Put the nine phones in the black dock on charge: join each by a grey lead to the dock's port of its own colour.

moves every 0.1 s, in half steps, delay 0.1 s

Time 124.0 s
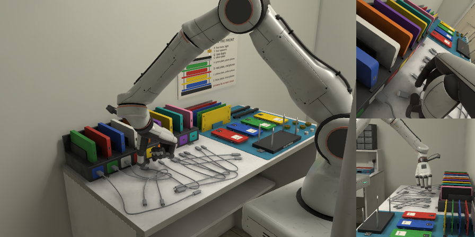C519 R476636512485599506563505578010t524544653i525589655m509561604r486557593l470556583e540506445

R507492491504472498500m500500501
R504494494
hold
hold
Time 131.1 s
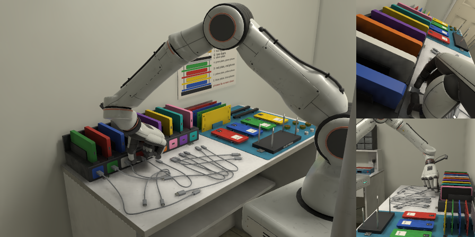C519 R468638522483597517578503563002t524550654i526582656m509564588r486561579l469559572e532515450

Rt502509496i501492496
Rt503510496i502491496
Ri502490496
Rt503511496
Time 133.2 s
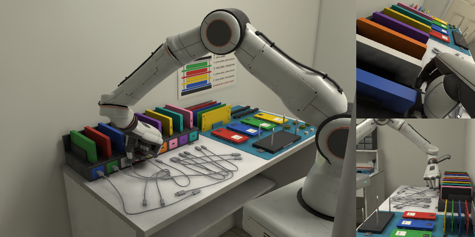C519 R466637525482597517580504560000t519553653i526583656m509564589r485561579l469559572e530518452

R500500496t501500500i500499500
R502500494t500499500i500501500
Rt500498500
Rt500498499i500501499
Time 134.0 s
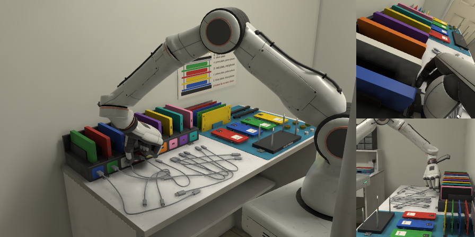C519 R466637524483597517580504561007t520548653i525588656m509563591r485560580l469559573e530517451

R522470480t499479514i497516514m500500508r500499506l501499505
R530464474498500500500t499487519i498512519m500499507l500500504
R541466467492498501500t500495515m500499506r500500503l501500502
R555472460488496501500t500498507r500500503l501500502
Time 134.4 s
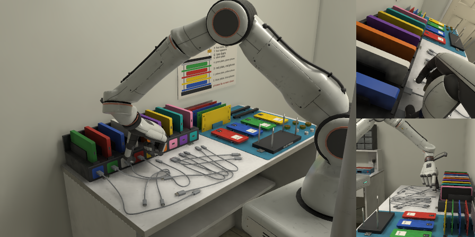C519 R470632520483597517579504561045t521521668i521611671m509562602r486558589l469556581e535511448

R568476457488496501500t500497503r500500503l501500502
R576484456486496499500t500501500r500500503l501500502
R580492456486498499500r500499502
R580504458484496499500
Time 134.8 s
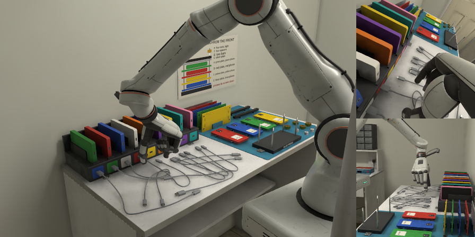C519 R483628510481598508577510563048t521518676i521612676m509562605r486558592l470556583e546500443

R575512462484494501500
R558520475486492505500
R537524485489492507500
R521528490
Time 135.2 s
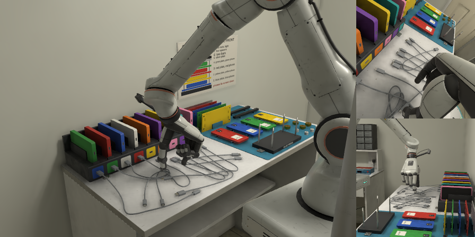C519 R498630502479598497574518564045t521520675i521612676m509562605r486557594l470556584e557493441

R511528491
R504518494
R502506498
hold
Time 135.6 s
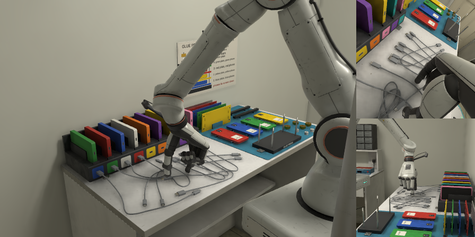C519 R501635500477597494573521565045t522520675i521612676m509562605r486557594l470556584e557493441

hold
R506502496498500502500i500501500
R515498491496500504500
R517500489
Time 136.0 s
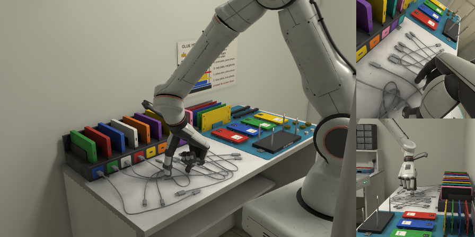C519 R501635500477597494572521566045t522520675i522611676m509562605r486557594l470556584e557493441

R513502493496502502500i499502500
R509504493
R511504489498500500500i499503500
R518502481
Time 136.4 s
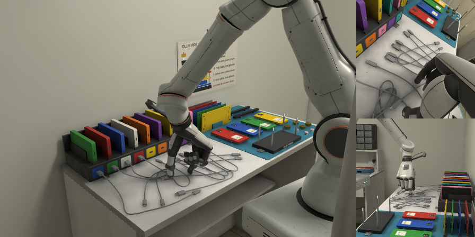C519 R503635498476597493573523565045t522520675i522610676m509562605r486557594l470556584e559492440

R524500472i499504501
R529500466
R529500464
R529502464
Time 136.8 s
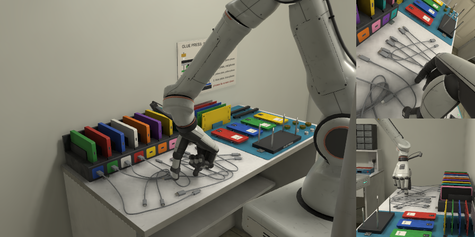C519 R508635492476597493572523565046t522520675i521612677m509562605r486557594l470556584e563490438

R531502464i499502500
R524500472
R513500485
hold
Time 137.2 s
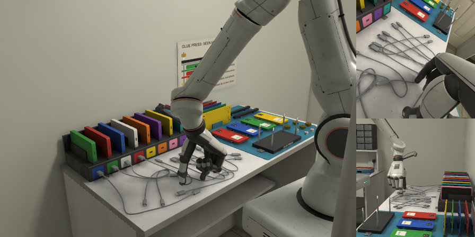C519 R512635486476597493572523565046t521520675i521613677m509562605r486557594l470556584e567488434

Ri499501500
hold
hold
Ri500500499
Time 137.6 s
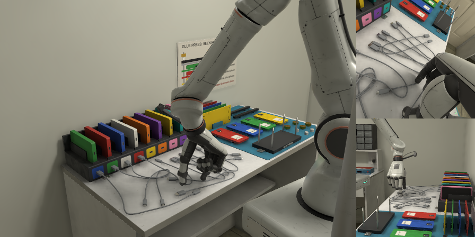C519 R513635486476597492572523565046t522520675i521613677m509562605r486557594l470556584e567488434

hold
R502498500t500502498i500496494
R502486500t500505492i501494491
R502472500i501495491
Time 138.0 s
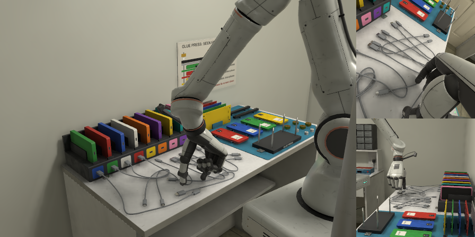C519 R513635486476597492572523565043t522522674i521610672m509562605r486557594l470556584e567488434

R502462500t500501496i501497493
R502462500500496500500t500501496
R500472502502484500500t500503497i500498500
R496484502504470498500t500508496i500495500m500500497r500500497l500500498
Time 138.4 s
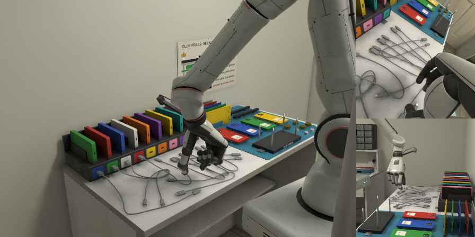C519 R513627486476597492571523567036t522526666i522605663m509562605r486557594l470556584e572486431

R492488499506460498500t500501500i500499499m499500500r501500500l500500501
R488490497506454498500t500503500i500497498m500500499r500500499l500500499
R482490497506452498500t500505499i501495498m500500495r500500496l501501496
R478492494508452499500t500498497i500503501m500500501r500500501l500500501
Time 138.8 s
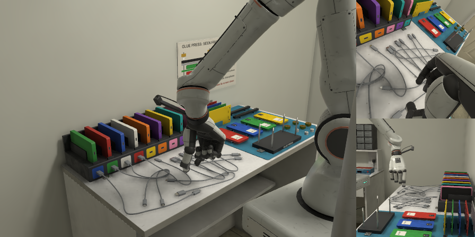C519 R511625485481598489547519586030t522530665i522601663m509562604r486557592l470556583e577485428

R474492494508452501500i499505501m500500503l500500502
R473494492506452500500r500500503
R468496493506452500500r500500501l501500501
R467496491508452503500
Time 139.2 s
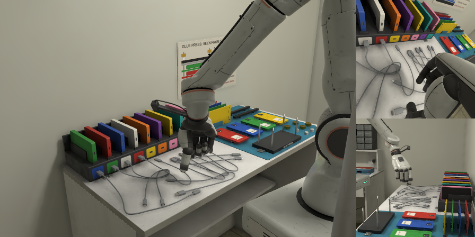C519 R505624484486598488513514598034t522528662i522605663m509562605r486557593l469556584e580484427

R465498491506452502500
R461498491506452502500
R459500491506452502500
R457500488504452504500
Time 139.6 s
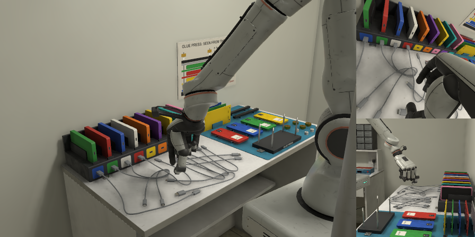C519 R496624482491599489476509597035t522528662i522605663m509562605r486557594l470556585e580484427

R455500488504452504500
R455502488504452506500
R455504488504452506500
R457504488501452508500
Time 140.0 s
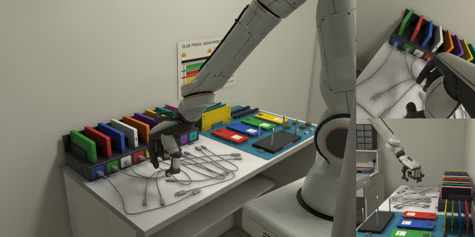C519 R486625479493599489442505581035t522528662i522605663m509562605r486557594l470556585e577485429

R457504490501452508500
R459504491501452510500
R460504493501454510500
R464506493503452510500
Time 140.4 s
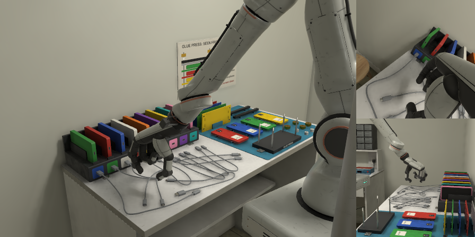C519 R477627476493599488417500555035t522528662i522605663m509562605r486557594l470556585e571487433

R470506494503452512500
R476506494503454512500
R482508497505454512500
R486510499505456512500
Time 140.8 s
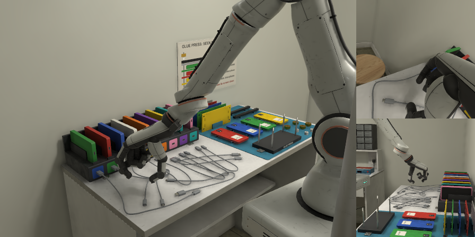C519 R470629475490599489403493521035t522528662i522605663m509562605r486557594l470556585e565490440

R492508499503464510500
R498506500502474506500
R500502500502486504500
hold
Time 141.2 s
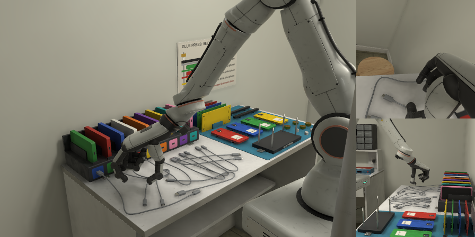C519 R468631474487599490401487496035t522528662i522605663m509562605r486557594l470556585e561493446

hold
hold
R511502493498500494500t501503494i501497494
R515506487499500486500t502510493i502491493
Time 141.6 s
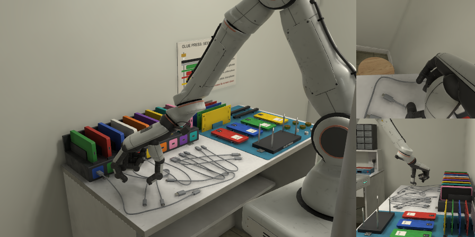C519 R469631474487599490401487496035t522528662i522605663m509562605r486557594l470556585e561493446

R517506485501498484500t502512494i502489495
R517506485501498484500t500502501i500498500
R517506485501498484500t501509495i502491495m500500497r500501497l500500497
R515506487501498486500t500497499i501497499m500500501r499500500l500499500
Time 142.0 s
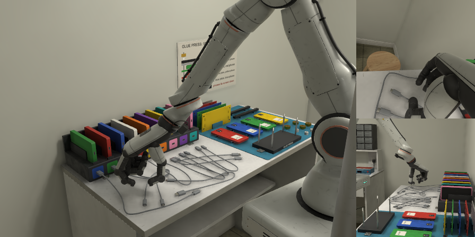C519 R473633471499599489400499495021t523536656i524596657m509562605r486557594l470556585e561493445

R511502493501500492500t500502499m500500501l500500501
R506500496500500496500t500504499i500497500m500500501r500500501l500500501
R504498498t502516495i502486495m500500496r500501496l500501497
Rt501500500i500499500m499500500r500500501l501500500
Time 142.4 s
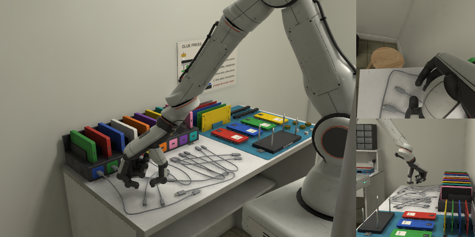C519 R475634470505599490400504494012t524542653i525590655m509562605r486557593l470556584e561493443

R502500496t500495502i499506502m500500502r500500502
R504516474l500500502
R506530456l500500501
R505532466
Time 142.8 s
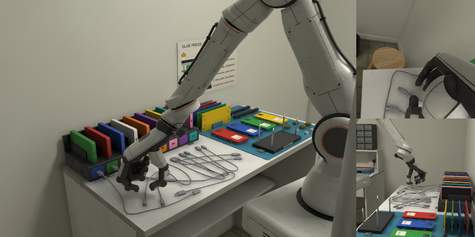C519 R475637466505599490400505494015t524541654i525592656m509562606r486557594l470556585e560493443

R503526488i500500501
R502518500
R502514500
R502508500
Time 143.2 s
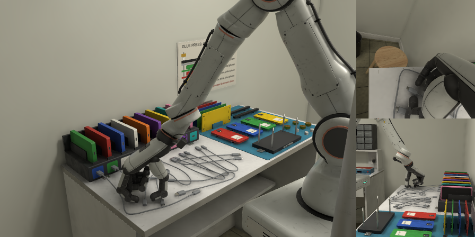C519 R475642463505599490400505494016t524540654i525593657m509562606r486557594l470556585e557494444

R502504500
R502504500502500500500
Ri499500500
hold
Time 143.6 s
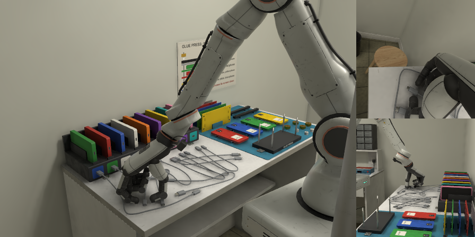C519 R475643463505599491400504494015t524540654i525592656m509562606r486557594l470556585e556495444

Ri499501501
Rt500503501i500499501
R506502500t500505501i500496501
R506504500t500505500
Ri500496501
Rt500502500i500496501
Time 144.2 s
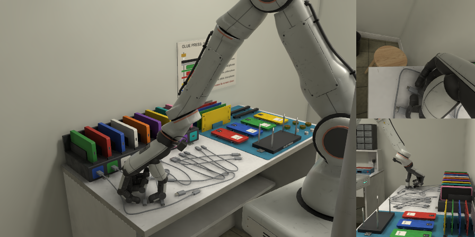C519 R475643464504599491400504494009t524545655i525588656m509562606r486557594l470556585e556495444

Rt500502500i500496501
R506506498t500503500i500496501
Rt500503500i500496501
Rt500504500i500496501
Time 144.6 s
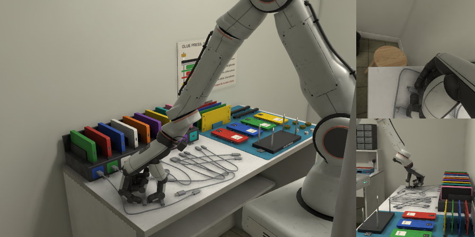C519 R475643464504599491400504494004t524548655i525584656m509562606r486557594l470556585e556495444

Rt500504500i500496501
Rt500504500i500496501
Rt500499499i500500501
Rt500501498i500498499m500500498r500500498l500500498
Rt501504498i501496498m500499495r500500496l501500496
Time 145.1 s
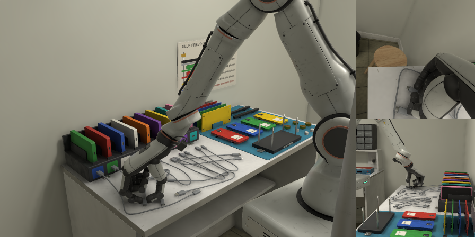C519 R475643464504599491400504494000t524551655i526581657m509562606r486557594l470556585e556495444

Rt501505498i501496498r500500496
R504502498t501507497i501494497m500500495r500500496l501501496
R504496498t502515493i503486493m500500495r500500496l501501496
R504490498t503524487i504478487r500500496
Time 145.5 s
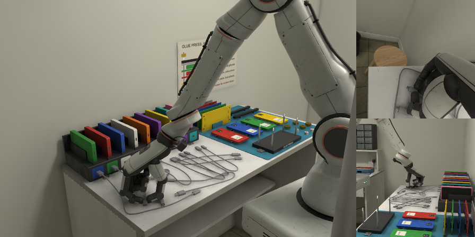C519 R475643464505599491400504494000t525552654i526580655m509561600r486557590l470556581e556495444

R500486498500510500500t504526485i505476484m500500496r500501496l500501497
R496486500502524502500t504527485i504474483m500500496r500501496l500501497
R496488500504532500500m500500496r500501496l500501497
R500486500504536498500m500501496r499501496l500501497
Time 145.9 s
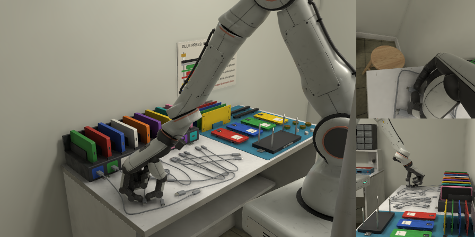C519 R474641464503600491400504503000t524552654i526580656m509561594r486558584l470558576e558494442

R502482500506538496500t505528484
R502482502508538495500m500502498r499502498l500501498
R502486502506526495500
R500490502504512496500
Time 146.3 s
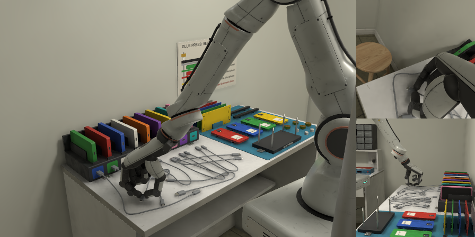C519 R474638464504600493405506531000t524552654i526580657m509563590r486559581l469559573e561491436

R500492504502508498500m500501499r500502499
R498492506504508498500
R498492504504508498500
R500494500502508498500
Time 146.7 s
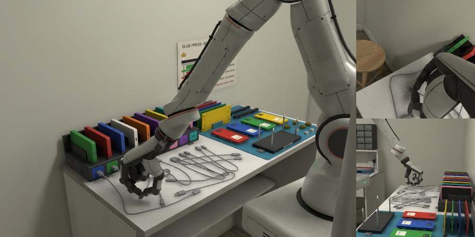C519 R473637465505600496408506539000t524553655i526580657m509564589r486561580l469559572e562490434

R504496498500506496500
R502494500500506496500
R500492502500510496500
R495484508501518492500
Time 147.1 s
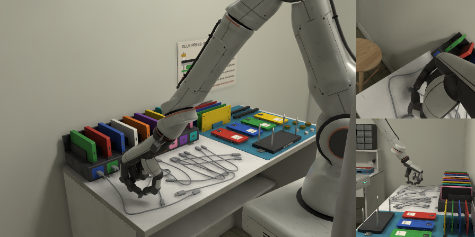C519 R473636465507600497411507544000t524553655i526580657m509564589r486561579l469559572e562490433

R493480511499530488500
R491478511495536488500
R493480509491536487500
R493480509487534489500
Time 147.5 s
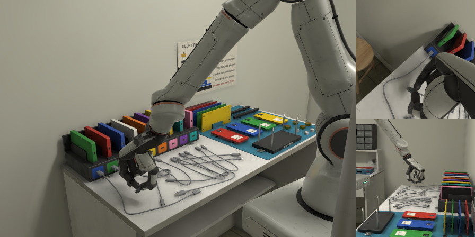C519 R472632467513599493422514561000t524553655i526580657m509564589r486561579l469559572e561490431

R493482507483534491500
R491484507481532490500
R490484505477530492500i506473481
R490484505474528494500
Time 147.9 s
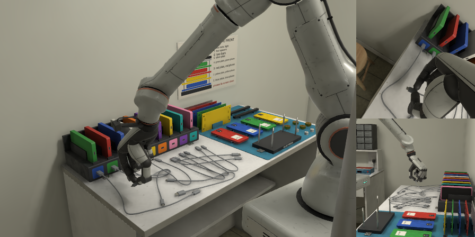C519 R470629467516596477442528576000t524553655i526580657m509564589r486561579l469559572e558491433

R491484507472528496500
R491484509472526498500
R491486511470526500500
R489486511470526502500
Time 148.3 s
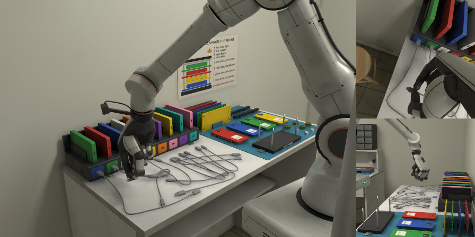C519 R468625468512588455459546579000t524553654i526580657m509564589r486561579l469559572e555494438

R489488511470526502500
R489488511472526502500
R491488513472528504500
R491488513472528504500
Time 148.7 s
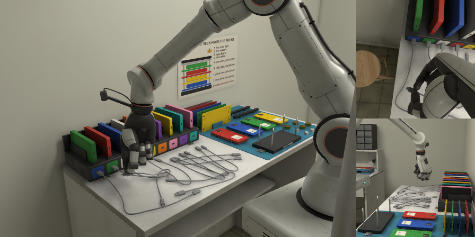C519 R464622469501576435474563573000t524553654i526580657m509564589r486561579l469559572e552497444

R491488513472528504500
R489490511474530504500
R489490511474532504500
R489488511473532506500t506527485
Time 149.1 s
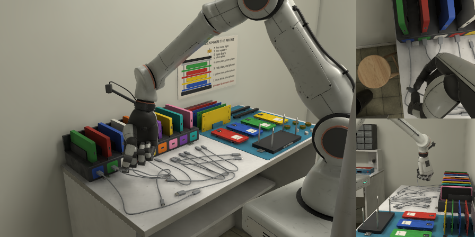C519 R460620471483561423487576563000t524553654i526580657m509564589r486561579l469559572e551499450

R491490509475530506500
R491492509478530504500
R491492507478532504500
R491492509477532506500
